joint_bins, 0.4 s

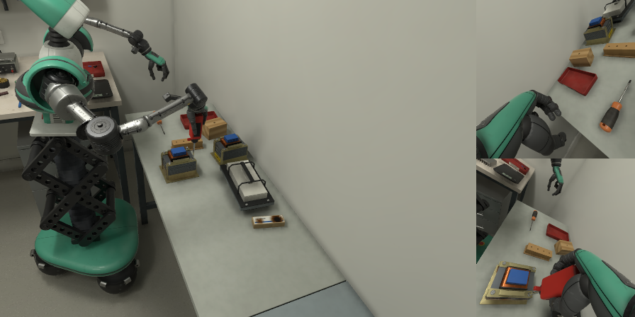R joints 71 63 -56 92 108 -81 -51, 492 -259 239, -2 -1 -100, 23 97 -1, 35, tips 3 19 123, 22 66 124, 6 72 125, -13 75 121, -27 68 109. L joints 52 99 -55 130 77 -45 22, 411 318 192, 0 0 -100, -96 30 0, 30, tips 15 -24 124, 24 -69 125, 6 -69 125, -10 -41 66, -21 -39 60. Torso joints 292. Base. Camera 282 -1470 1005, 26 76 -59, 96 -26 8

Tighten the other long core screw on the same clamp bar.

132 120 128 116 132 111 108 54 131 129 127 128 128 128 128 128 128 128 128 128 128 128 128 128 128 128 128 128 128 128 79 128 128 128 128 128 128 128 128 128 128 128 128 128 128 128 128 128 128 128
